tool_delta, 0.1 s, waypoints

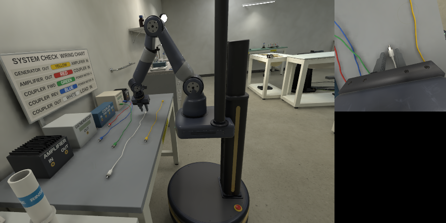R -204 407 1068, 6 89 44, 99 0 -13, 28. Base. Camera 444, -4 38 92, 99 10 0

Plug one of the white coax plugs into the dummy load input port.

R493500521500500500500
